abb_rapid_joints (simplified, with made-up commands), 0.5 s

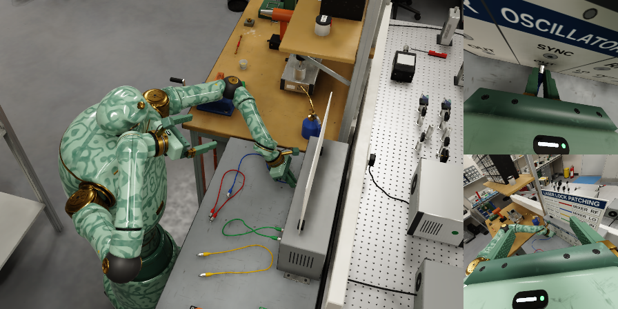R joints 116 39 -42 118 -113 86 19, 367 -46 566, 54 79 -29, 81 -58 -8, 110. L joints 89 50 -97 100 -148 69 46, 599 260 60, 57 -1 -82, 2 -100 2, 12. Torso joints 346. Base. Camera 752 -866 1475, -22 63 -75, 95 32 -1
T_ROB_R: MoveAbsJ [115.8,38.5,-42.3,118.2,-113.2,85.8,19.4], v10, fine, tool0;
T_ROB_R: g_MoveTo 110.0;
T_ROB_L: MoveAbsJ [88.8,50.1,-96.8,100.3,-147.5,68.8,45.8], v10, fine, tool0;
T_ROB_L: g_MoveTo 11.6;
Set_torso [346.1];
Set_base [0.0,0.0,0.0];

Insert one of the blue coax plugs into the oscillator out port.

T_ROB_R: MoveAbsJ [115.5,38.4,-42.5,117.8,-113.2,85.5,19.1], v10, fine, tool0;
T_ROB_L: MoveAbsJ [88.9,47.9,-96.5,95.6,-143.8,68.5,42.5], v40, fine, tool0;
T_ROB_L: g_MoveTo 0.0;
Set_base [-0.2,0.0,0.0];
